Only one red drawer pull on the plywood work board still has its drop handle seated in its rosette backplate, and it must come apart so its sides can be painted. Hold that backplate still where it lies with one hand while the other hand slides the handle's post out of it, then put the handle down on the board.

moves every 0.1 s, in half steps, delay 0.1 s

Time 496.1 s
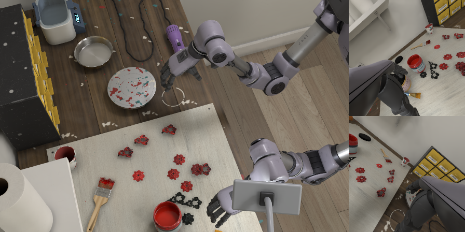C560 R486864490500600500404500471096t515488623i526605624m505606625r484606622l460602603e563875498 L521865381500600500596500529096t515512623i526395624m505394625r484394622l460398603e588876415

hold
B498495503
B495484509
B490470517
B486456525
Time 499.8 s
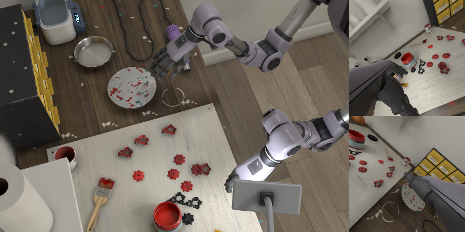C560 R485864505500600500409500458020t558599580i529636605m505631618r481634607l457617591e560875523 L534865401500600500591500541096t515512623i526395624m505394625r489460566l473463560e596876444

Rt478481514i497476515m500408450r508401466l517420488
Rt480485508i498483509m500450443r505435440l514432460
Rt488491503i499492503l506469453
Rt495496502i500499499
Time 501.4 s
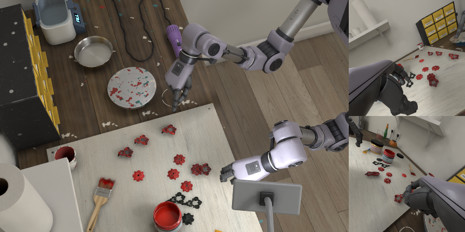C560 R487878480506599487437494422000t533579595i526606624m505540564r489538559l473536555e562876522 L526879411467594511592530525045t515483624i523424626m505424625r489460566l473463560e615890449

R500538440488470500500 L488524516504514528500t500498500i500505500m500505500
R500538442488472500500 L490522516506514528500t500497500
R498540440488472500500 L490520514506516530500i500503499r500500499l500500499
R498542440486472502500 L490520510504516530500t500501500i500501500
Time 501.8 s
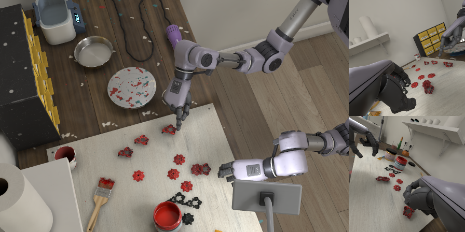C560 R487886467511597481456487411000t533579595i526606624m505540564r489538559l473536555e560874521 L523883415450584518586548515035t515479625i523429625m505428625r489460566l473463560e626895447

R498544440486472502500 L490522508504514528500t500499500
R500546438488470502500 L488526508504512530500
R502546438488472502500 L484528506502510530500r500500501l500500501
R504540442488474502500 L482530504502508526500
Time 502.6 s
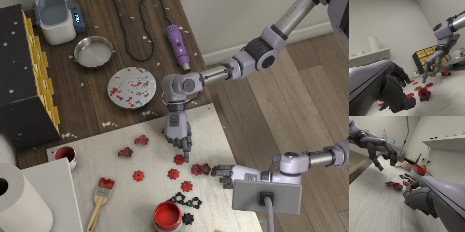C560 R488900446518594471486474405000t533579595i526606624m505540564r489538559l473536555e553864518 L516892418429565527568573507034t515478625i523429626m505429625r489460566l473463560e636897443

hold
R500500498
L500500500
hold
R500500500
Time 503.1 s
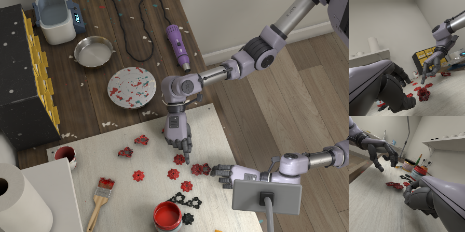C560 R488901446518594471487473404000t533579595i526606624m505540564r489538559l473536555e553864518 L516892418428564527568573507034t515478625i523429626m505429625r489460566l473463560e636897443

hold
R504500494 L498500504
R516498478498500500500 L494504520
R526498468 L492506532500498500500
R522506478 L490508536
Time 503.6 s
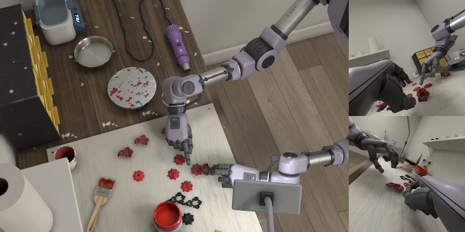C560 R491900443518594471487472405000t533579595i526606624m505540564r489538559l473536555e555864515 L515893421428564527568573507034t515478625i523429626m505429625r489460566l473463560e634898448

R512514492 L490510530
R502512500 L486512522
R496510502 L484514514
R496506504 L486512508
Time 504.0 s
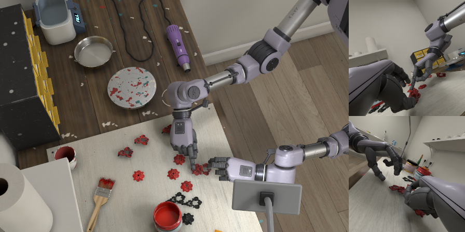C560 R493903441518594471487473405000t533579595i526606624m505540564r489538559l473536555e556865515 L512895427428564526568573507034t515478625i523429626m505429625r489460566l473463560e632898453

R498504502 L490510506
R500504502i501504497
hold
Ri500504497
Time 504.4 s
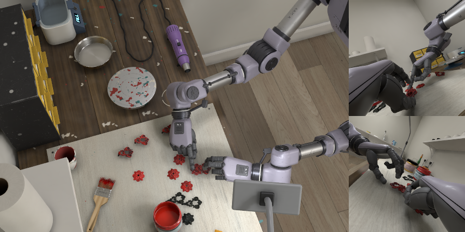C560 R492903441518594470487472405000t533579595i526607624m505540564r489538559l473536555e556865515 L510897428428564526568573507034t515478625i523429626m505429625r489460566l473463560e631897454

Ri501504497
Ri501505496
hold
Ri500502497
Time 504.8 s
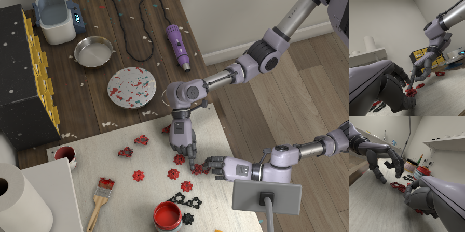C560 R492904441518594470487472405000t533579595i526610622m505540564r489538559l473536555e556865515 L511897427428564526568573507034t515478625i523429626m505429625r489460566l473463560e631897454

Ri500500499
Ri500499501
hold
R498502500 L498500502
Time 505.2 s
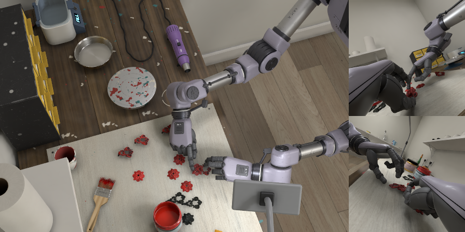C560 R493904441518594471487473405000t533579595i527611621m505540564r489538559l473536555e556865515 L511897427428564526568573507034t515478625i523429626m505429625r489460566l473463560e631897454

R496506502 L496502502500498500500
R496508504 L494502502
L496502502
hold
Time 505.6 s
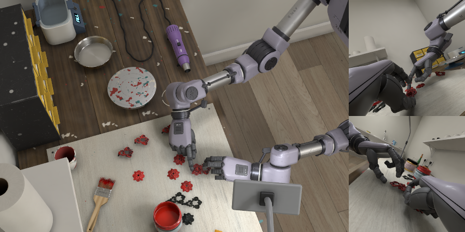C560 R492905442518594471487473405000t533579595i527611621m505540564r489538559l473536555e555865516 L510897428428564526568573508034t515478625i523429626m505429625r489460566l473463560e630897455

hold
hold
hold
hold
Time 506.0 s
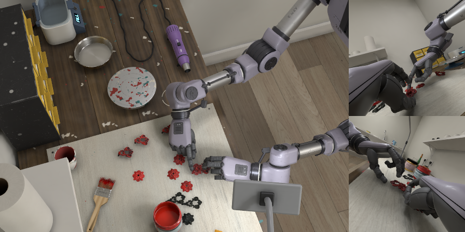C560 R492905442518594470487472405000t533579595i527611621m505540564r489538559l473536555e555865516 L510897428428564526568573508034t515478625i523429626m505429625r489460566l473463560e630897455

L500500500
R500502500i500499500 L496500500500498500500
L490500498
R498502502
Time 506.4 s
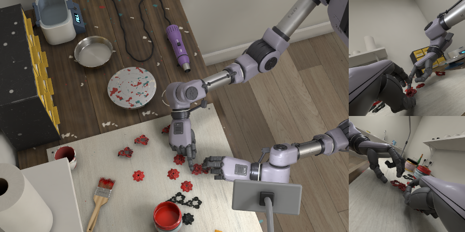C560 R492905442518594470487472405000t533579595i527611621m505540564r489538559l473536555e555865516 L509897428427564525568573508034t515478625i523429626m505429625r489460566l473463560e629897455

Ri500499501 L498500500
Ri500499501
hold
hold
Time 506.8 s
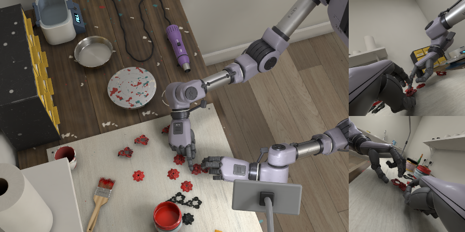C560 R492905442518594470487472405000t533579595i526610621m505540564r489538559l473536555e555865516 L508897428427564525568573508034t515478625i523429626m505429625r489460566l473463560e629897455

hold
Ri500499500
L496500500
L490500498
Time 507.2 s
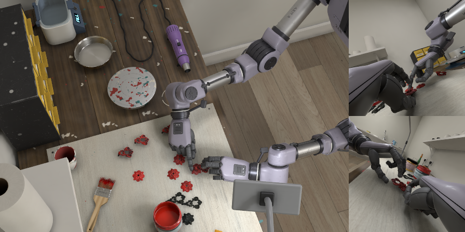C560 R492905442518594470487472405000t533579595i526610622m505540564r489538559l473536555e555865516 L508897428427564525568573508034t515478625i523429626m505429625r489460566l473463560e629897455

L484500498t500498500i500502500m500501500
L480500498t500494499i500504499m500503499r500500499l500500499
L480496498t500497500i500504500m500503500
L484488500i500501500
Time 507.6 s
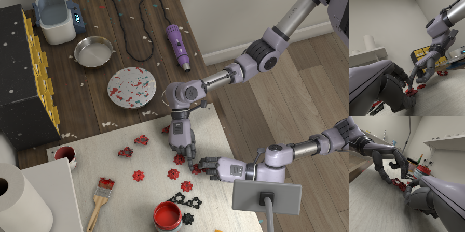C560 R492905442518594470487472405000t533579595i526609621m505540564r489538559l473536555e555865516 L505897427428564525568573508029t515475624i522432625m505430625r489460566l473463560e625895454

Ri500501500 L490488500t500497500i500502500m500501500
L496494500t499500500r500500501
Lt500499500i500501500
Lt500495499i500503500m500503500r500500499
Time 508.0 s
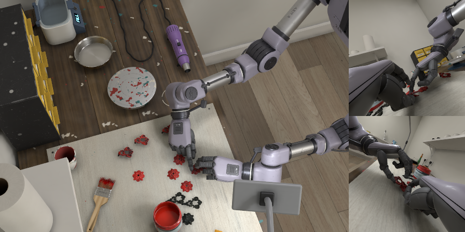C560 R492905442518594471487473405000t533579595i526610621m505540564r489538559l473536555e555865516 L503895427427564525568573508026t515473624i522434625m505432625r489460566l473463559e623895454

L500500500500502500500t500499500i500501500m500500501r500501500
R500500500 Lt500497500i500504500m500503500
Lt500497500i500505500m500505500r500500501
Lt500496500
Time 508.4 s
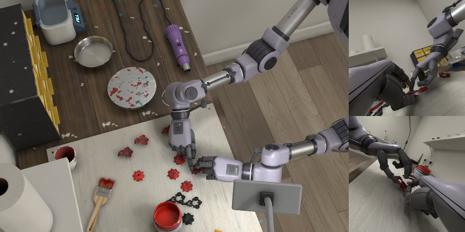C560 R492905442518594471487473405000t533579595i526610621m505540564r489538559l473536555e555865516 L503895427428564526568573508021t515471624i522436625m505434625r489460566l473463559e623895454

Lt500496500i500505500m500505500
Lt500496500i500505500m500505500
Lt500496500i500505500m500505500
Lt500496500i499505500m500505500
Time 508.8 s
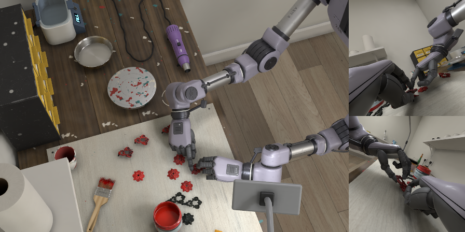C560 R492905442518594471487473405000t533579595i526610621m505540564r489538559l473536555e555865516 L503895427428564526568573508010t515466624i521443625m505441625r489460566l473463559e623895454

Lt500496500i499505500m500505500
Lt500496500i500505500m500505500
Lt500496500m500505500
Lt500496499i500502499m500501499r500500499
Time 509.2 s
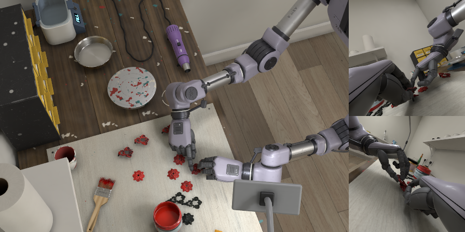C560 R492905442518594471487473405000t533579595i526610621m505540564r489538559l473536555e555865516 L503895427428564526568573508002t515463625i521448626m505446626r489460566l473463559e623895454

Lt501491497i500504498m500503498r500500497l500499498
Lt501486494i500506497m500504496l500500497
R502500500 Lt501488495m500505497r500500497
R508496500500498500500 Lt501488496i499508497m500507497r500500497l500500498
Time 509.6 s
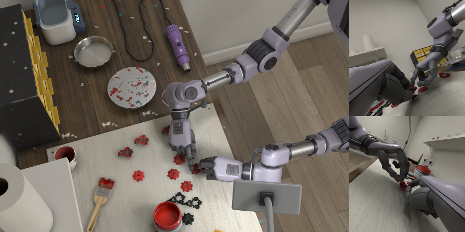C560 R492905442518594471487473405000t533579595i526610621m505540564r489538559l473536555e555865516 L503895427428564526568573508000t515461624i521448625m505446625r489460564l473462557e623895454

R510496502 Lt501492498i500506498m500505498r500500497l500500498
R508498500500498500500 L500500500r500500497l500500498
R504500500 Lt502490497r500500497l500500498
Lt502488496l500499498
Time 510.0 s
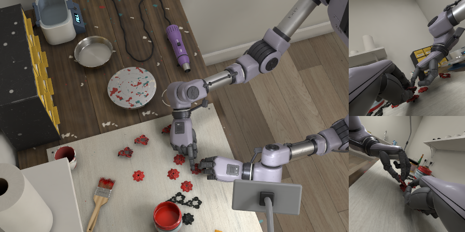C560 R493905442518594471488473405000t533579595i526610621m505540564r489538559l473536555e556866516 L503895427428564526568573508000t515462624i521450625m505447624r489460560l473462554e623895454

Lt502487495i500505498m500505498r500499497l500499498
Ll500499498
Lt502488496
Ri500499500 Lr500499499l500499499
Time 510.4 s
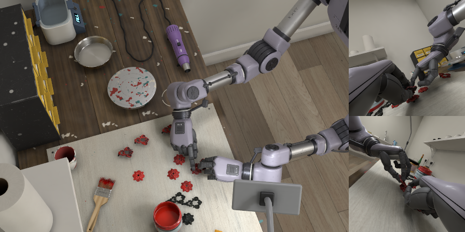C560 R493904442518594471488473405000t533579595i527611621m505540564r489538559l473536555e556866516 L503895427428564526568573508000t515460624i521450625m505447624r488459557l473461552e623895454

hold
hold
Ri500499500
hold
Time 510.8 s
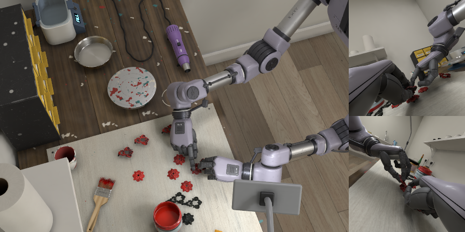C560 R493905442518594471488473405000t533579595i526610621m505540564r489538559l473536555e556866516 L503895427428564526568573508000t515461624i521450625m505447624r488458556l472461551e623895454

R502504502
R504508502
R506512502
R506516500i500497501
R508516500i500497501
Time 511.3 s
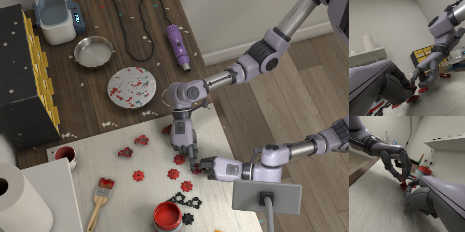C560 R493906442518594470488472405000t533579595i527613620m505540564r489538559l473536555e557867516 L503895427428564526567573508000t515461624i521450625m505448624r488458556l472461551e623895454

Ri500497502
R508510500
R508512502 Lt501490497m500503499r500499499l500499499
R508512500i499493503 Lt501489496i499506498m500504499
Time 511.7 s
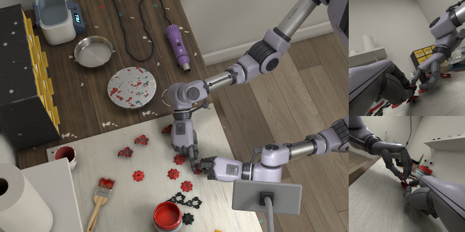C560 R494907442518594470488471405000t533579595i527614620m505540564r489538559l473536555e557868516 L503895427428564526568573508000t515460624i521450625m505448624r488458556l472461551e623895454

R508512500
Ri499492503
Ri499491503 Lm500504498
Ri499490504
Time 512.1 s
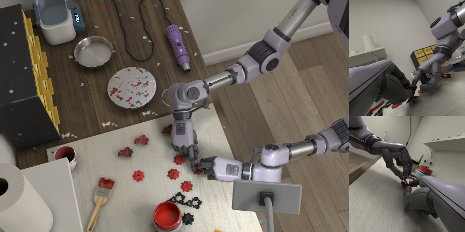C560 R494907442518593469488471405000t533579595i527614620m505540564r489538559l473536555e557868517 L503895427428564526568573508000t515460624i521450625m505448625r488457555l472460550e623895454

R508512500i499489504 L502500502
R510516500 L500498502
Ri499488504 L500496502
R510516502i499487504 L500494502t500493497i500505498m500502499
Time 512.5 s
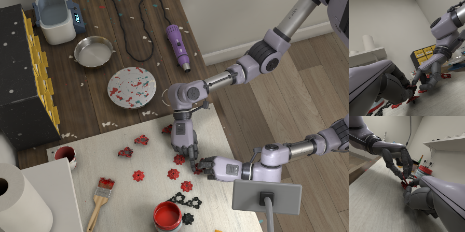C560 R494907442518593468488470405000t533579595i527614620m505540564r489538559l473536555e557868517 L502894427428564526568573508000t515460624i521449625m505448625r488457555l472460550e623895454

R510518502i499487504 L502494502
Ri499487504 Lt500492497
R508518504 Lt501491497
R508518504i499487505 Lt501490497i500506498
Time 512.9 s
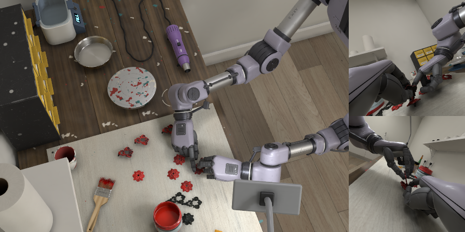C560 R494907442518593468488470405000t533579595i527613620m505540564r489538559l473536555e557868517 L502893427428564526568573508000t515460624i521449625m505449624r488457555l472460550e623895454

R510518504 Lt501488496m500502499
R510520504i499486505 Li499507497
Ri498484505 L504500500
hold
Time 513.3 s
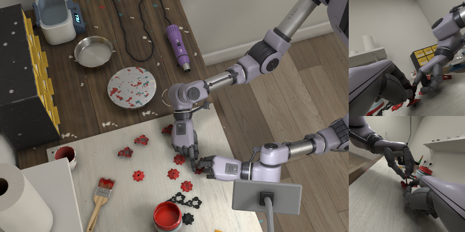C560 R494907442518593468488469406000t533579595i527614620m505540564r489538559l473536555e558868517 L502893427428564526568573508000t515460624i521449625m505449624r488457555l472460550e623895454

Ri498483505 L504498500
Ri498482505
R508518502 L502496502
hold
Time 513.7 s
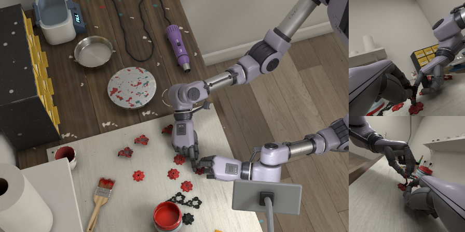C560 R494908442518593468488469406000t533579595i526610621m505540564r489538559l473536555e558868517 L502893427428564526568573508000t515459623i521450625m505448624r488457555l472460550e622894454

R510520504 L502498502
L502498500
hold
L504500502
